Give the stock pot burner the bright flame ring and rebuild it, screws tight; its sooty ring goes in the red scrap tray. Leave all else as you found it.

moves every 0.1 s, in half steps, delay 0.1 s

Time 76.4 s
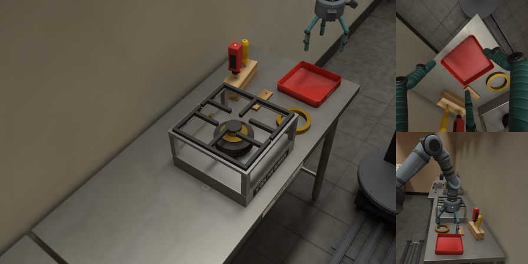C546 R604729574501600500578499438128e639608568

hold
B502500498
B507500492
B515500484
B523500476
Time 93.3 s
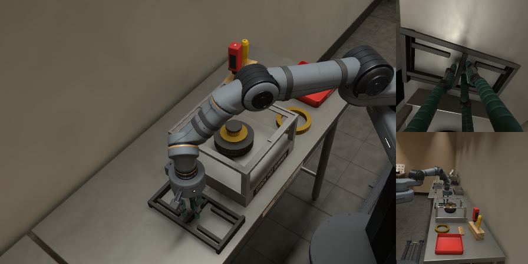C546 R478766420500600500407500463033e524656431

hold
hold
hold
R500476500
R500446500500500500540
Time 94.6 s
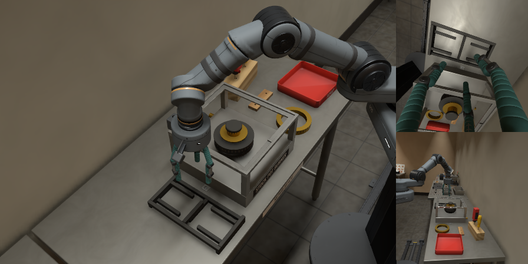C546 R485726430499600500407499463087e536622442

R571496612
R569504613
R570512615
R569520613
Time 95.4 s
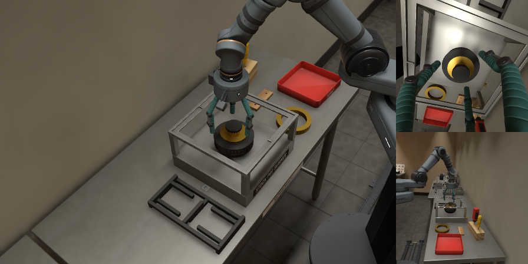C546 R513729474499600500407499463109e550610471

R503518505
R500510502
hold
R500502500
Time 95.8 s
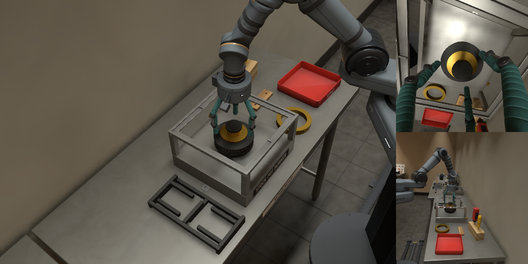C546 R514734477500600500407500463109e549611473

hold
hold
hold
hold
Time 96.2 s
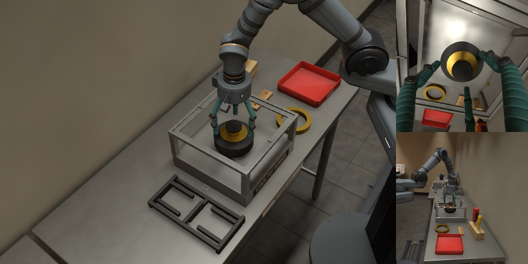C546 R514734477500600500407500463109e548612473

R500514502
R500528502
R500534502
R500532500
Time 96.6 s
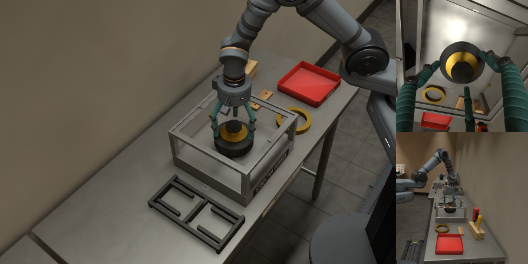C546 R515738477500600500407500463109e547613474

R500520500
hold
hold
R500500500500500500466
R500500500
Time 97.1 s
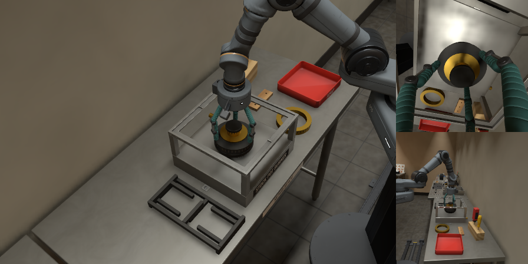C546 R514741477500600500407500463109e544616474

hold
hold
hold
hold
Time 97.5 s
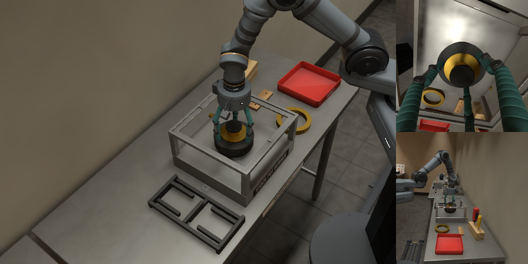C546 R514741477500600500407500463090e544616474

hold
hold
hold
hold
R500478500
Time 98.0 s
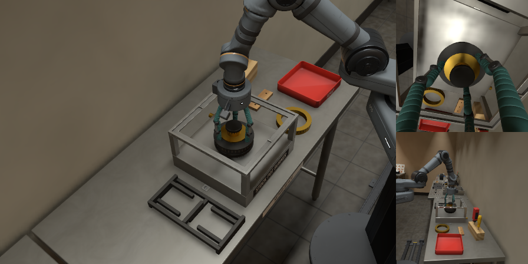C546 R514741477500600500407500463089e544616474

R500456502
R498442509
R496442523
R487452560
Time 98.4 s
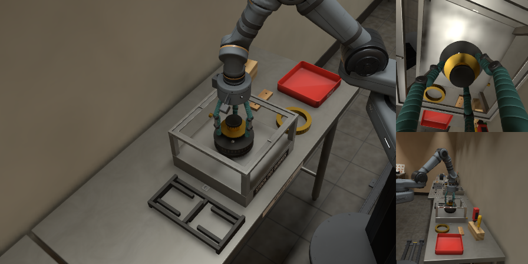C546 R514734478500600500407500463089e548612474

R479464598
R474478624
R473486632
R473490630
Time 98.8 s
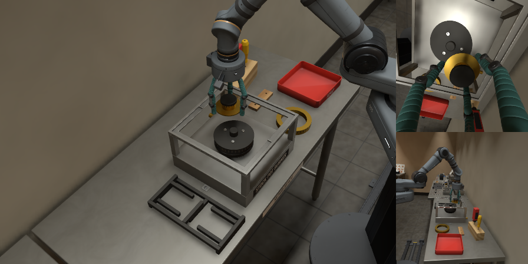C546 R510726496501600500407500463089e551612484

R472492628
R471492630
R471494630
R474512615
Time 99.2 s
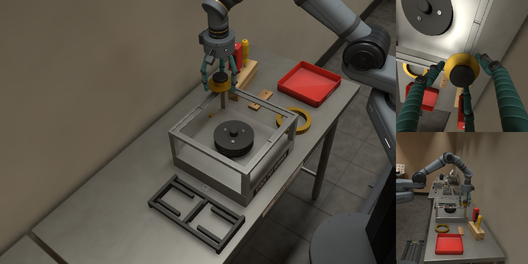C546 R505725524501600499407501463089e549621500

R478536594
R483572560
R487604529
R492624510
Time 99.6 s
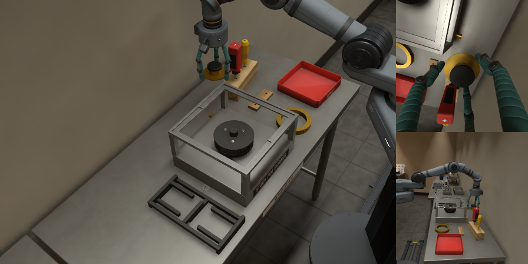C546 R501733544501600499407500463089e546639513

R494624501
R496614499
R495598497
R495566497
